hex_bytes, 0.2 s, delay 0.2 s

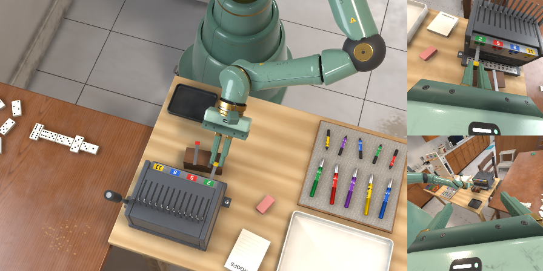R -257 978 985, 35 33 -88, -94 9 -34, 110. L 9 1279 513, -25 62 -74, -95 0 32, 11. Camera 1361, -2 91 41, 100 2 0

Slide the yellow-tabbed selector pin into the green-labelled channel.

800800800800800800000857800867800800800FFF
